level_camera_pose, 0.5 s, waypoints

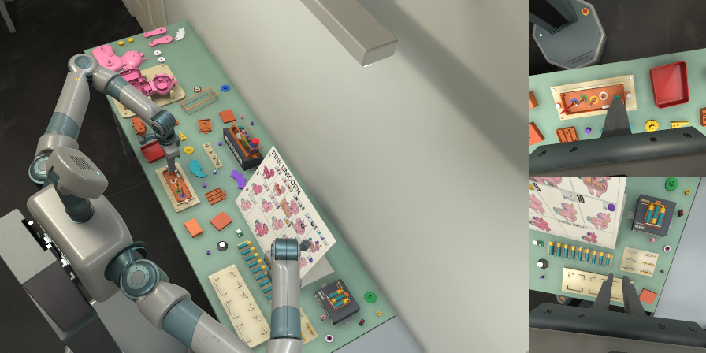R 102 1453 606, 0 100 0, 53 0 -85, 22. L -301 1563 1150, 0 100 0, -48 0 88, 0. Base. Camera 2421, 3 81 58, 100 -4 0
R526863401500600500553500415022 L425891537500600500452500588000 B500500500

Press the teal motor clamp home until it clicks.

R525863401 L424895537500600500452500588000
